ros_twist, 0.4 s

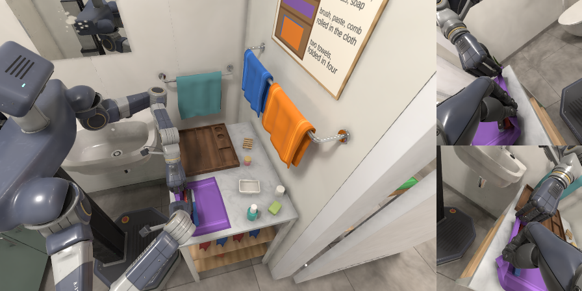R 344 -183 69, -5 0 -100, 0 100 0, 0, tips 14 42 125, 20 48 125, 4 49 126, -12 47 122, -28 49 110. L 343 -44 69, -5 0 -100, -1 100 0, 0, tips 14 -40 126, 23 -48 125, 4 -49 127, -13 -47 122, -27 -49 109. Base. Camera 429 -530 850, 15 66 -74, 97 -23 -1

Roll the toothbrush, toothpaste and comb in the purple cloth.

right_twist: {linear: {x: 0.055, y: 0.001, z: 0.012}, angular: {x: 0.00, y: 0.18, z: 0.00}}
right_gripper: {position: 0.001}
right_thumb: {thumb_x: 0.000, thumb_y: 0.000, thumb_z: 0.000}
right_index: {index_x: 0.000, index_y: 0.000, index_z: 0.000}
right_middle: {middle_x: 0.000, middle_y: 0.000, middle_z: 0.000}
right_ring: {ring_x: 0.000, ring_y: 0.000, ring_z: 0.000}
right_little: {little_x: 0.000, little_y: 0.000, little_z: 0.000}
left_twist: {linear: {x: 0.052, y: 0.001, z: 0.012}, angular: {x: 0.00, y: 0.19, z: 0.00}}
left_gripper: {position: 0.000}
left_thumb: {thumb_x: 0.000, thumb_y: 0.000, thumb_z: 0.000}
left_index: {index_x: 0.000, index_y: 0.000, index_z: 0.000}
left_middle: {middle_x: 0.000, middle_y: 0.000, middle_z: 0.000}
left_ring: {ring_x: 0.000, ring_y: 0.000, ring_z: 0.000}
left_little: {little_x: 0.000, little_y: 0.000, little_z: 0.000}
cmd_vel: {linear: {x: 0.000, y: 0.000}, angular: {z: 0.000}}
